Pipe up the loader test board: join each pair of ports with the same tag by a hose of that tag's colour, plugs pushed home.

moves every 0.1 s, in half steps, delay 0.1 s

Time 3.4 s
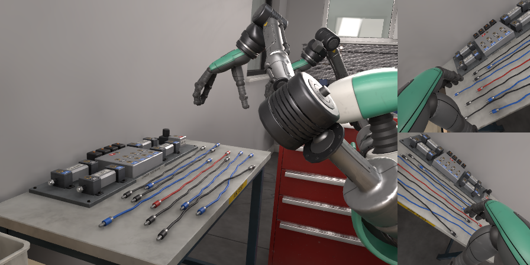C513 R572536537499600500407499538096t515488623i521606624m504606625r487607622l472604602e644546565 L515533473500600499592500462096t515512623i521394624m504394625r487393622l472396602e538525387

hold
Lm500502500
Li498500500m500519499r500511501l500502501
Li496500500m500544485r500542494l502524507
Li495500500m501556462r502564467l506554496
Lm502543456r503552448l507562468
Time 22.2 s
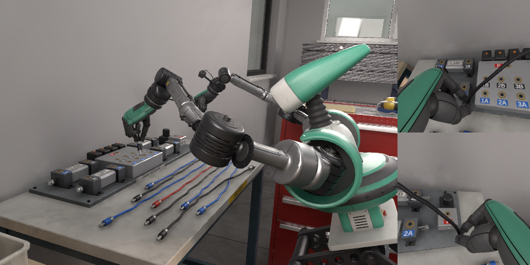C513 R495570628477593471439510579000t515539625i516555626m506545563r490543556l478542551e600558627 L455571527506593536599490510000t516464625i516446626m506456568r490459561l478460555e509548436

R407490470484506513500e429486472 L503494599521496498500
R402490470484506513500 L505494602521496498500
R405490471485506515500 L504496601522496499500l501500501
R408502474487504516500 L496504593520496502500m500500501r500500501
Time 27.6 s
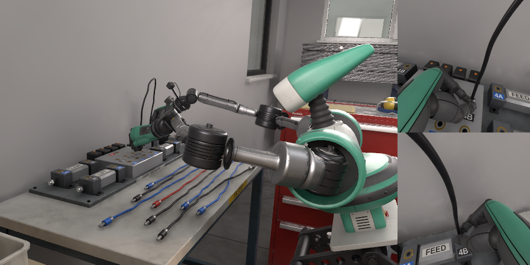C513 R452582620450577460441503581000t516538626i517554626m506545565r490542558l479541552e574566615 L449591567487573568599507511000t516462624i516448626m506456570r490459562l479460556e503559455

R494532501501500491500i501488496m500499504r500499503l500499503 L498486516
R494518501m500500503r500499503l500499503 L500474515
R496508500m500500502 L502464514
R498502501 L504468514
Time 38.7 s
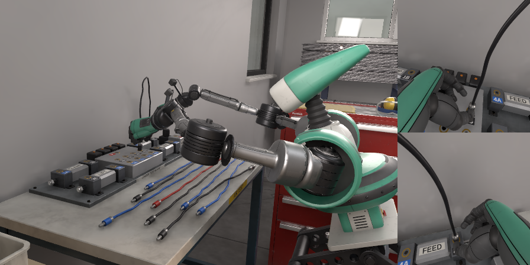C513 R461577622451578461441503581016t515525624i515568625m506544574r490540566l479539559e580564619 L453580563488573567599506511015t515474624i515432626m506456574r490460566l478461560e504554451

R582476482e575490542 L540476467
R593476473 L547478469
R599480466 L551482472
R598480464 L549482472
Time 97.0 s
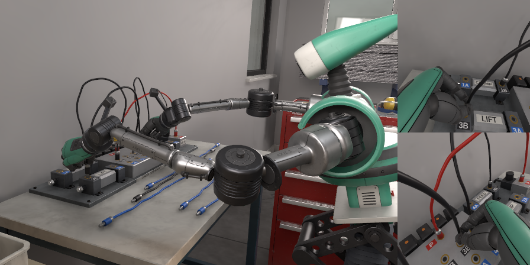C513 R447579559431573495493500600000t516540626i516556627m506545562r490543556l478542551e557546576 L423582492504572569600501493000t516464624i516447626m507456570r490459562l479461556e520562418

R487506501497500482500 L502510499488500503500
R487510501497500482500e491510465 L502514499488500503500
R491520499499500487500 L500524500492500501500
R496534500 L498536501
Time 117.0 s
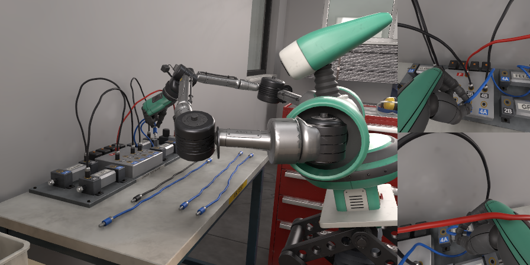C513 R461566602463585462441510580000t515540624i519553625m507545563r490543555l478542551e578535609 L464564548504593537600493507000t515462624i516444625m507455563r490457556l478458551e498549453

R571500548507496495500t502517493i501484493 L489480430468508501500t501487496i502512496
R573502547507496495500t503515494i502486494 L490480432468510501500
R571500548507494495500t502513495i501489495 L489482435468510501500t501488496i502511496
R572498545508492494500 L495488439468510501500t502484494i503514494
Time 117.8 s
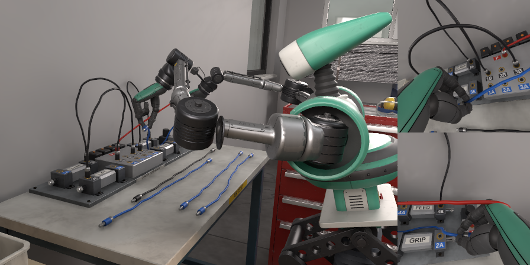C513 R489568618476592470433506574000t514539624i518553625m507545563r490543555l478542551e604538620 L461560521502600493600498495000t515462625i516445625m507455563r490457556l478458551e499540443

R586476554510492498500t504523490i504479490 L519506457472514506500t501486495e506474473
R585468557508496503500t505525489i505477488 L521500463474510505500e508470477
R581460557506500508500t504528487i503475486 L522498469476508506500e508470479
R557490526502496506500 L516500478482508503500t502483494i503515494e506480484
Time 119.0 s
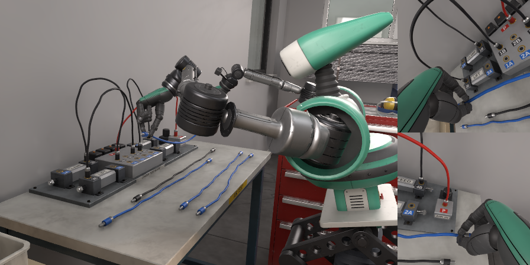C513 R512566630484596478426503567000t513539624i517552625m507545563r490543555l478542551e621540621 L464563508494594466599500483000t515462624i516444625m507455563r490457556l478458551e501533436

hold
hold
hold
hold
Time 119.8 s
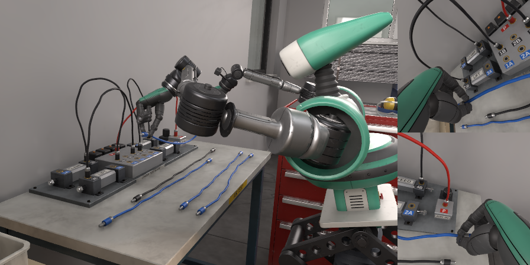C513 R512566630485596478426503567000t513539624i517551625m507545563r490543555l478542551e620540621 L464563508494594466599500483000t515462624i516444625m507455563r490457556l478458551e501533436

hold
R510506498502498499500 L505508496500502500500
R519514494502496499500 L511518491502504499500
R531526491503492501500 L521534484504504500500
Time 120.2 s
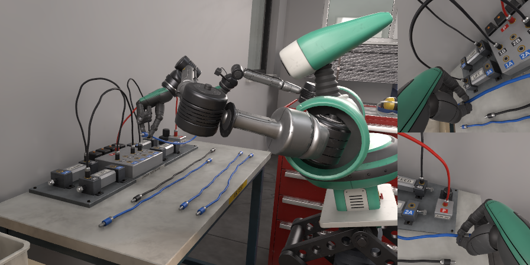C513 R513567629485597479425503566000t513539624i517551625m507545563r490543555l478542551e622541621 L465564508494594467598500482000t515462624i516444625m507455563r490457556l478458551e501534435

R542538486504490500500 L529546477506506499500
R556548482504486498500 L536560471507508497500
R561554480504484498500 L539568470509508496500
R563560479504484500500t503516495i502487495 L541572469508510499500e518528440
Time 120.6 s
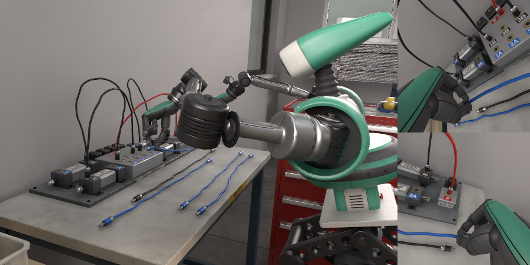C513 R523576626487597480420501560000t513539624i517551625m507545563r490543555l478542551e635546619 L471575503493596472597500477000t515462624i516444625m507455563r490457556l478458551e502541424

R559562481504484500500t503515495i502489495 L541570469506512499500
R553562486504486498500 L538568473506512498500
R545562487502486499500i502488495 L535568476503510497500
R535558489500488500500e535516485 L529562481501510497500
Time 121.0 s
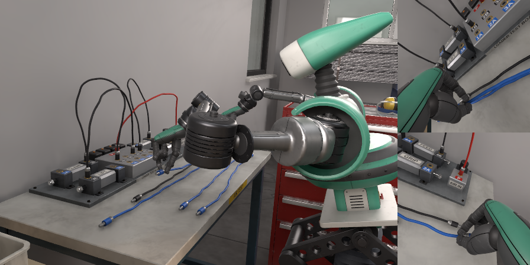C513 R535590623489598482414500550000t513539624i517552625m507545563r490543555l478542551e647550615 L479591497492597477595500469000t515462624i516444625m507455563r490457556l478458551e507547413

R525554493499490498500e523514488 L520554487500510500500e512516477
R514542496499494498500 L512542493
R506526499500496500500t503516494i502486494 L506526498500504500500t502485495i503514495
R504522500t503515495i502488495 L503522497t501486495i502513495
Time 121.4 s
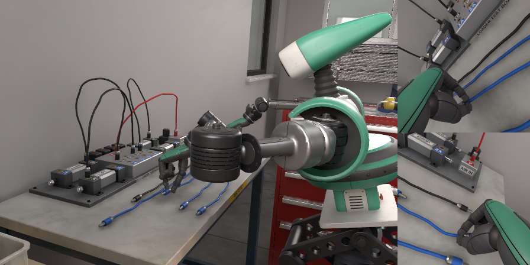C513 R539600621491598482411500545000t513539624i517552625m507545563r490543555l478542551e651552613 L483601495491597478593500464000t515462624i516444625m507455563r490457556l478458551e508550410

R500512500 L499512498
R500504500 L500504500
hold
hold
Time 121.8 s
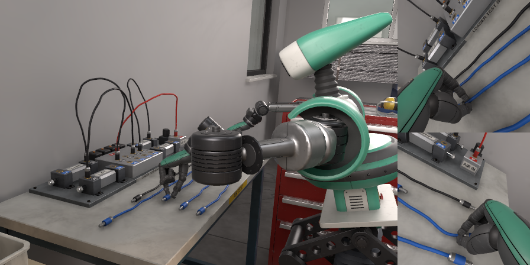C513 R539603621491598481410500544000t513539624i517552625m507545563r490543555l478542551e651552613 L483604494491597478593500463000t515462624i516444625m507455563r490457556l478458551e508551410

hold
R500500500t503512496i502490496m500500501r500500501l500500501 Lt501489496i502510496m500501501r500500501l500500501
Rt502502498i500500499m500500504r500499502l500500503 Lt501498498i501501498m500501504r500501502l501501503
Rt502490500i499512500m500499508r500498506l501498506 Lt500508500i499491500m500502506r500501505l501502507
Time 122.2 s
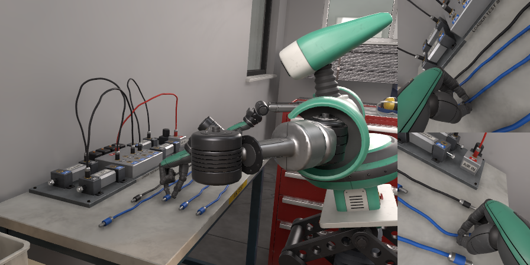C513 R539603621491598481410500544000t513539624i517552625m507545563r490543556l478542551e651552613 L483604494491597478593500463000t515462624i516444625m507455563r490457556l478458551e508551410

Rt502486500i498515500m500499509r500498509l501498505 Lt500512500i499488500m499501509r500502505l500502505
Rt502485500i498517500r500498507l500499503 Lt500513501i498488501l500501503
Rt500493500i499508500m500499504r500499505l500500502 Lt500507500i499494500m499500505r500500502l500500502
Rm500500502 Lm500500502r500500502
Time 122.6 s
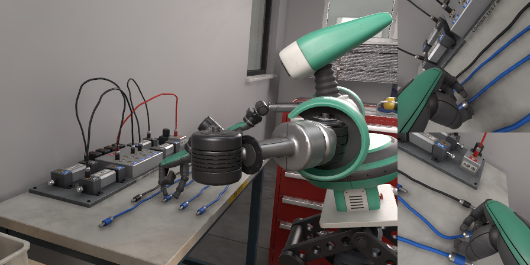C513 R539603621491598482410500544016t515525624i515569625m507544573r490540565l478540557e651552613 L483604494491597478593500463015t515474624i515432625m506457573r490459562l478461557e508551410

Rl500500502 Lr500500502
Lr500500502l500500502
Ri500499500 Lr500500502
R500498500l501499501
Rl501499501 Lr500501501
R500494500 L500494500r500501501
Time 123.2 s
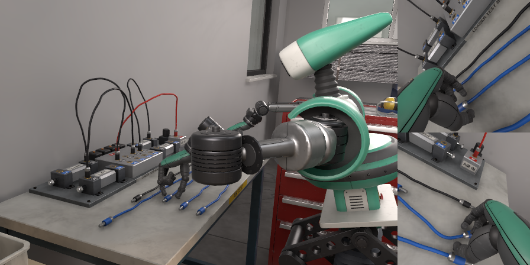C513 R539603621491598482410500544015t515525624i515568625m507543574r490540566l479539559e651552613 L483604494491597478593500463015t515475624i515432625m506457574r490459565l478461560e508551410

R500488500 L500488500
R500482500502498499500 L500482500498502501500
R499478498508498499500 L500478500496502502500
R498480496515500494500 L501480502493500503500
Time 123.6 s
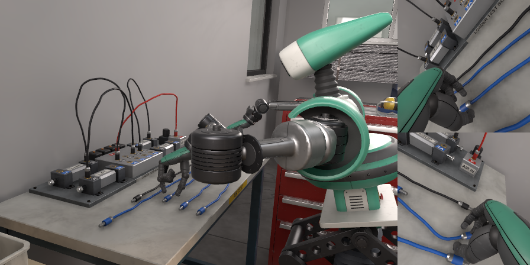C513 R539600621492598484410500543015t515525624i515568625m507543574r490540566l479539559e651552613 L483600494491597476593500462015t515475624i515432625m506457574r490460566l478460560e508549410

R498486496520500491500 L501486502487500506500
R498492494526498489500 L502492504483502507500
R497496493529498485500 L502498504482502508500
R497498493533498486500 L502500504482500508500
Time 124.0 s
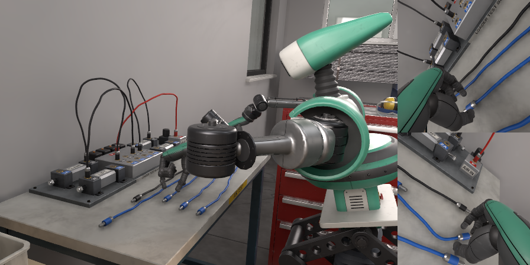C513 R539598621501600502410500543015t515525624i515568625m507543574r490540566l479539559e647551615 L483598494486593466592500462015t515475624i515432625m506457574r490460566l478460560e505548415

R498500494533500486500 L501502502482500508500
R497502493533500486500 L503502501480502509500
R497502493533498486500 L503502503480502509500e487490536
R498500494532498484500 L502502504479500507500
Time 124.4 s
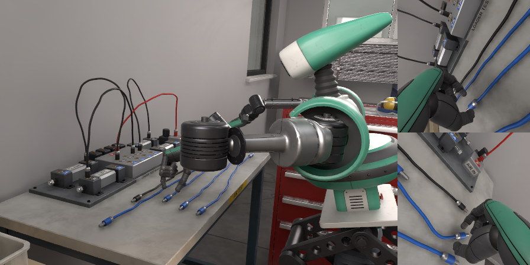C513 R539598621513595530409499542015t515525624i515568625m507543574r490540566l479539559e639549618 L484599495479585451592501461015t515475624i515432625m506457574r490460566l478460560e502547423

R498502494532498484500 L502500504481500506500
R497504493533498486500 L502502504482502508500e489492535
R497502493533498486500e452494510 L502502504480502509500e490480537
R498502494533500486500 L501502502480500509500e492472543
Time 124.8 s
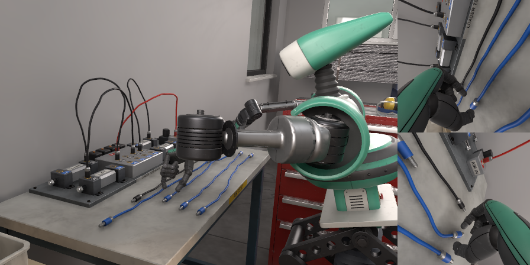C513 R539598620522584549409500541015t515525624i515568625m507543574r490540566l479539559e629548620 L484599495474577441592500460015t515475624i515432625m506457574r490460566l478460560e500545431

R498500496533500486500 L501500502482500508500e496466541
R499506494529498485500 L503502501483502505500e498472540
R498502494526498489500 L501500502485502506500
R498502496522500490500 L501502502487500506500e498484531
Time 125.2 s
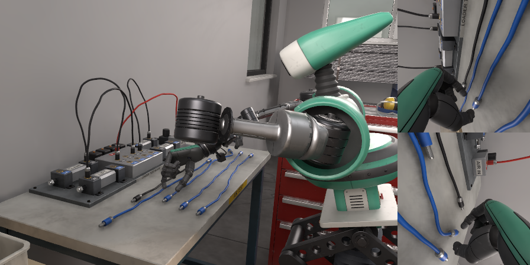C513 R539598620530567568409499541015t515525624i515568625m507543574r490540566l479539559e619548621 L484599495469566431591500459015t515475624i515432625m506457574r490460566l478460560e499539439

R499500498515500494500 L501500502491500504500
R499502498507500497500 Le502488514
R499500498504500498500
L502498499500500500500
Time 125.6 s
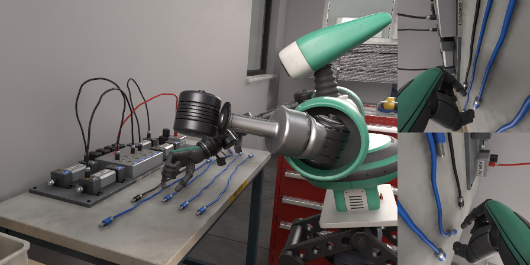C513 R538598620531563571409500541015t515525624i515568625m507543574r490540566l479539559e615548621 L484599495468563429591500459015t515475624i515432625m506457574r490460566l478460560e499537442

R502500499
L500500500
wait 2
R500500500500496500500
R502500499500490500500
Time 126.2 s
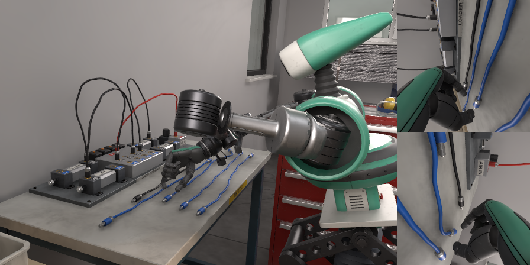C513 R538598620531563572408500540015t515525624i515568625m507543574r490540566l479539559e615548621 L484599495469563429591500460015t515475624i515432625m506457574r490460566l478460560e499537442

R504500498500484500500
R506500498500478500500
R506500498498472501500
R508500499498468501500
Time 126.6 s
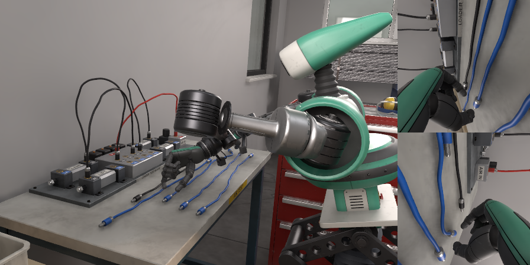C513 R539598619519563575403500525015t515525624i515568625m507543574r490540566l479539559e624549621 L484599495469563429591500460015t515475624i515432625m506457574r490460566l478460560e499537442

R508500499500466500500
R507502497500466500500
R506500498500470500500
R506500499500476500500
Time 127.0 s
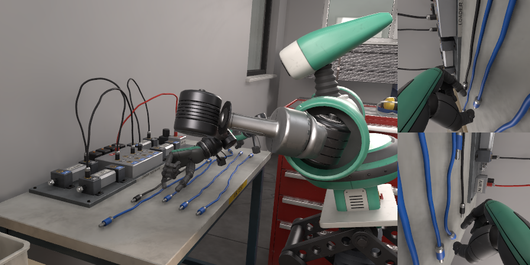C513 R539599619502563578400500503015t515525624i515568625m507544574r490540566l479539559e639551618 L484599495469563429591500460015t515475624i515432625m506457574r490460566l478460560e499537442

R504500500500482500500
R502500499498488501500
R500500500498494501500
hold
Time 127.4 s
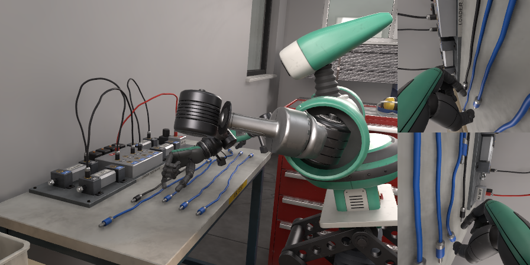C513 R540599619493563577400500491015t515525624i515568625m507543574r490540566l479539559e645552616 L484599495469563429591500460015t515475624i515432625m506457574r490460566l478460560e499537442

hold
hold
hold
R502510499t500502500i500499500 L502510504500504500500t500498500i500501500e501490508
R504520500500498500500t500504500i500497500 L502522506500508500500t500496500i500503500e503486516
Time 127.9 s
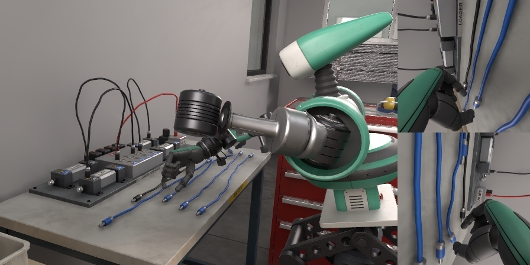C513 R540600619493563577400500490014t515526624i515568625m507543574r490540566l479539559e645552616 L484601495467563430591500458014t515474624i515432625m506457574r490460566l478460560e499536443

R503526501t500504500 L502528504500506500500e500492511
R503524501t500504500i500496500 L501528502500504500500t500496500i500503500
R500518500t500504500i500496500 L501522502t500497500i500503500
R500512500 L500512500t500497500
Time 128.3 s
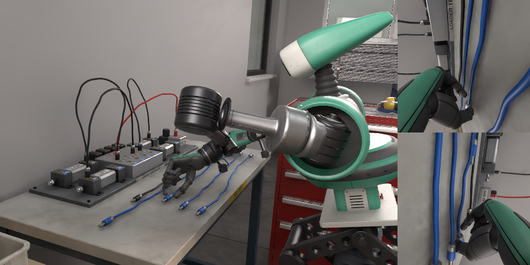C513 R540605619492563577401500490007t514532624i515563625m507544574r490540566l479539559e645552616 L484605496465563431589500455009t514470624i515435625m506457574r490460566l478460560e499536445

Rt501503500i500496500 L499506498t500497500i500503500
Rt501503500i500496500 Lt501496500i500504500
R500508500t501504500i501495500 L499506498t501496500
Ri501494500 Lt501496500i501505500
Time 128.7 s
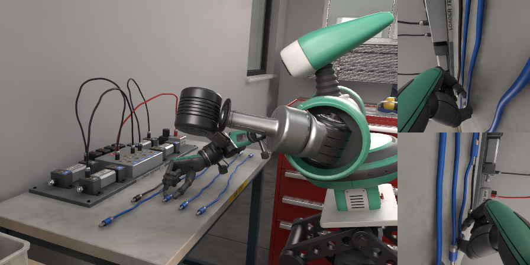C513 R540604619491563578401499490003t514535624i515563626m507544574r490540566l479539559e644552616 L484605496465563431589501455005t514467624i515436626m506457574r490460566l478460560e499536445

Rt501503501i501493500 Lt501496500i501505500
R503506501t500503500i501492499 L501506497t501496500i501506500
R501502502t500504500i501490499 L501500497t501496500i501507499
R501494502499502498500t500505500i501489499 L501494497t500496500i501509499
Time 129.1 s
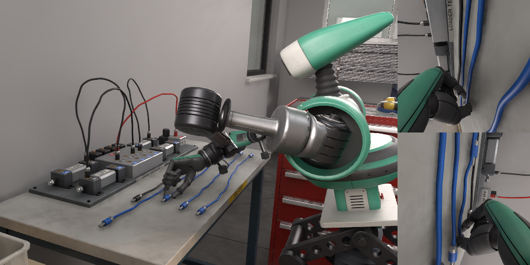C513 R540604619491563577401499490000t515538624i515559627m507544574r490540566l479539559e644552616 L484605496464563431589501455000t515463624i515438626m506457574r490460566l478460560e499536445

R498484501500506500500t500505500i501490498 L499482498502498499500t500496500i501509499
R496472500499510503500t500507500i501491498 L498470501505498502500t500499500i500502500
R494468501497516508500t501508497i502488496 L496468502508496503500t501491497i502509497m500500499r500500499l501500499
R492470501496524511500t502520492i504476491m500500497r500500498l500500498 L494470501509496507500t501489497i502510497m500500497r500500497l501500498e506474493
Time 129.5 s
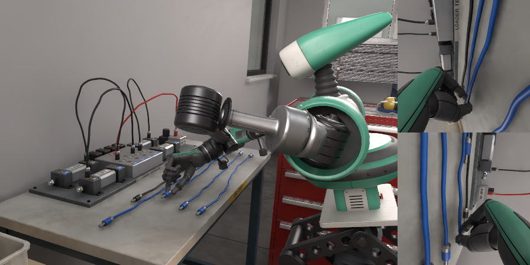C513 R539600619495564577400496497000t515540626i516556627m507544574r490540566l479539559e642551617 L484600496465565432590503457000t515462625i516443626m506457574r490460566l478460560e500534443

R488474503497530512500t504531485i507466484r500500497 L492472501512496508500l501500497e509464496
R486476504496534515500t504535483i507465481m500500497l501500497 L492476501513494510500m500500497r500500497e507474495
R486478504496534515500m500500497r500500497 L494478501515494509500m500500497r500499498l500500498e505484491
R488480503496534515500m500500497r500500497l501501498 L494480501515494509500i501510497r500499498
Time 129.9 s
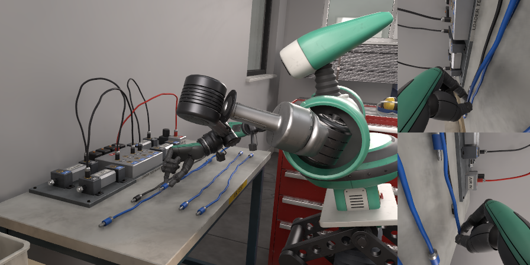C513 R537594620508567574404485524000t515540625i516555627m507544570r490540563l479539556e631550620 L482595497463570438591514461000t516461625i516444626m506457569r490459562l479460556e501529442

R486478504496534515500m500500497r500500497l500500498 L492476501515494509500
R486478504496534515500m500500497r500500497l500500498e441484506 L492478501513494510500l500500499
R488480503495534513500m500500497r500500497l500500498e443482503 L492478501513494510500
R489478505495534513500m500500497l500501498 L492478501515494509500
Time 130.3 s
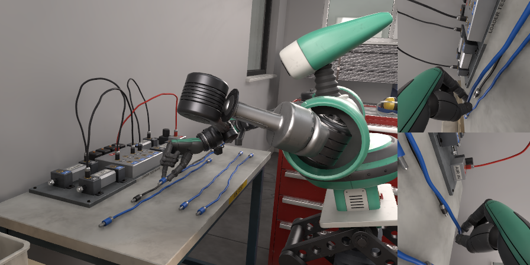C513 R535590621517571569414477545000t515540625i516555627m507544566r491540560l479540554e619547621 L480591498461573443591523467000t515462625i516444626m506457569r490459561l478460555e502528440

R487478506496534515500m500500497r500501498l500501498 L492478501515494509500e504490489
R487478506496534515500l500501498 L492478501516494511500e506484493
R489478505496532515500m500501498r499501498 L492478501516494511500e509474496
R489480505496532515500r499501499l500501499 L492478501515494509500
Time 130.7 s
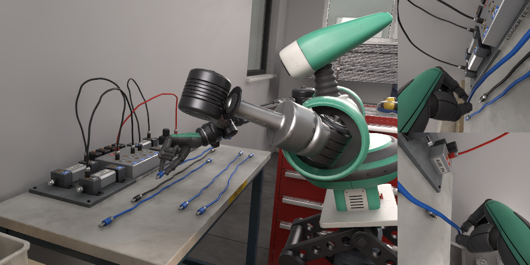C513 R533586621525576560431470566000t515540625i516555627m507544563r490541557l479541552e610545621 L478586498458576451591533474000t515462625i516444626m506457569r490459561l478460555e503524438

R486478504496526517500 L493476503517494510500
R486476504497520519500r500502499 L490476502520492511500
R486474504497512523500 L486476502524490511500t500489497
R486474504498504525500 L485474505528488514500
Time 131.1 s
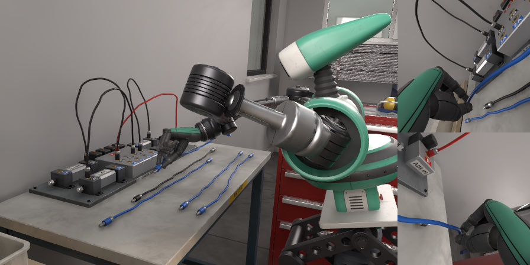C513 R530581622522581554447463577000t515540625i516555627m507545563r490542556l478542551e605545621 L475581499455580460589543486000t515461625i516444626m506457569r490459561l478460555e504524435

R485474505499498527500e515490500 L485474505531486515500i502510497
R484474503497496529500e523492503 L485476505530486513500
R484474503497496529500 L483474505532488512500
R484478503497496528500 L483478505532488512500
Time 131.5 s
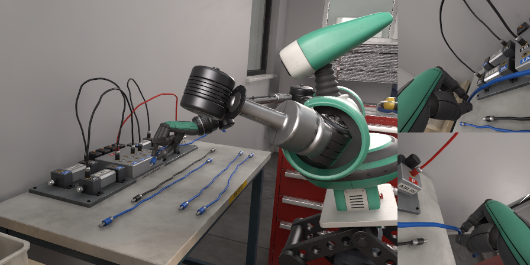C513 R526576623504585553455454577000t515540625i516555627m507545563r490543556l478542551e609544621 L472576501450583475585553506000t516461625i516444627m506457569r490459561l478460555e504525433

R481476502495496528500 L481476506533486510500
R482478499490494528500 L482478508533486505500m500500501r500500501e500502491
R480480500486494528500 L482480510533488501500l501500501e501502493
R480482498484492529500 L481482512533488496500e500506489
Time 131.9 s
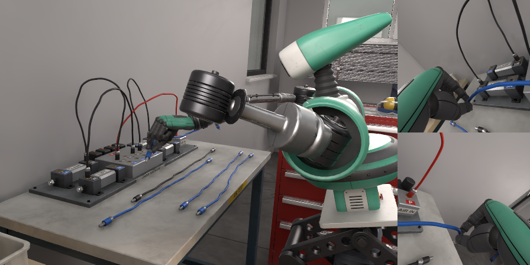C513 R520571623481587545463451579000t515540625i516555627m507545563r490543556l478542551e613544621 L467571504449586493581551530000t516461625i516444627m506457569r490459562l479460556e504526431

R477486497481492528500 L482486514534490494500e500508489
R476488495480490528500 L482486514536490493500
R474486491480490528500 L484486518535494491500
R474490485480488524500 L486488523533500490500
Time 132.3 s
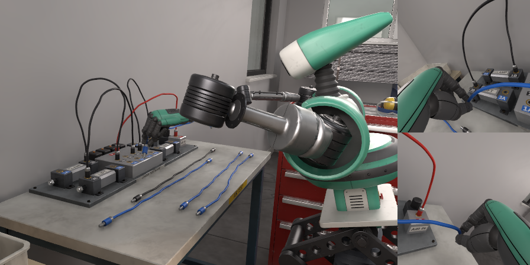C513 R513568620460586530467455583000t515540625i516555627m507545563r490543556l478542551e618545621 L464568509455588513582535546000t516461625i516444627m506457570r490459562l479460556e504528429

R471494478479486522500 L491492530531506491500
R469496468479484522500 L497496538529512492500
R466498462478482520500 L499498544528518490500
R465502460479480518500 L500500546528522490500
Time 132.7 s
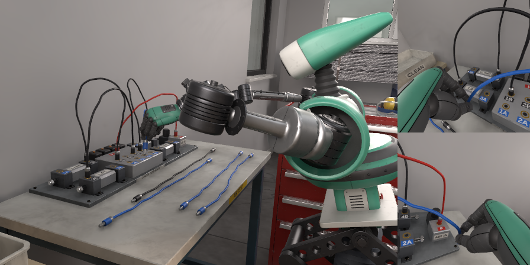C513 R505568613444582511463463585000t515540625i516555627m507545563r490543556l478542551e620546621 L463567518464586536588519543000t516461625i516444627m506457570r490459562l479460556e503531427

R468500462480482515500 L501500543526520491500
R473500468484484513500 L501500537523518492500
R482500477489488509500 L500500526515512495500m500500501
R489500485492494508500 L500500515510508498500
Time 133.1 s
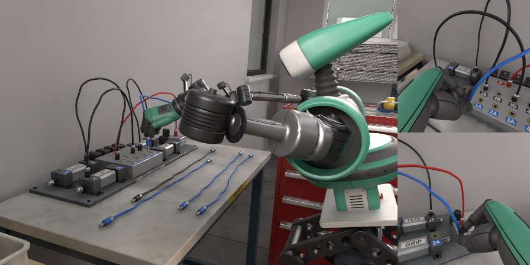C513 R500568606437577497457469585000t515540625i516555627m507545563r490543556l478542551e619547621 L464567526473582551593508535000t516461625i516444627m506457570r490459562l479460556e503535425

R494500492 L501500508
R498500496498498501500 L501500502
R500498500
hold
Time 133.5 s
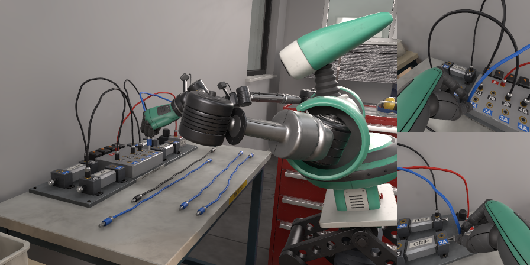C513 R499568606436577495456469584000t515540625i516555627m507545563r490543556l478542551e619547621 L464567527474581553594508534000t516461625i516444627m506457570r490459562l479460556e503535424

hold
hold
hold
R488498498497500499500 L501500506501502497500
R473498494496498495500 L502500514500504496500
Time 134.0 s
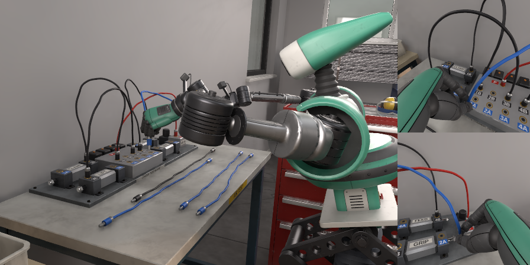C513 R498568606436577494456470585000t515540625i516555627m507545563r490543556l478542551e618547621 L464567527475581553594507534000t516461625i516444627m506457570r490459562l479460556e503535425

R454498489492496492500e451484497 L501502528500506496500
R435498487487494490500e432486494 L501502539501510493500
R417496484484494487500e415486489 L503502547500512491500
R407498481482494484500e404484480 L503504553500514489500
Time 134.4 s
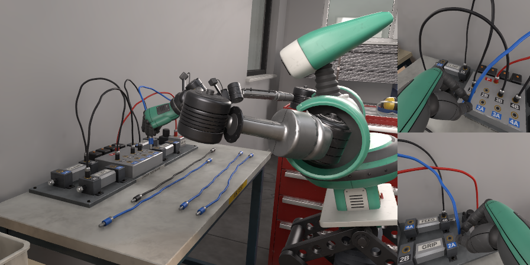C513 R485568602443580484451481585000t515540625i516555627m507545563r490543556l478542551e604545620 L465568535483582554596502527000t516461625i516444627m506457570r490459562l479460556e501536430

R402492479482492484500 L503498558502514488500
R402496479480492485500 L506502559502514488500
R404500480480492485500 L503506558502514488500
R405500482484492487500 L499504557503512492500
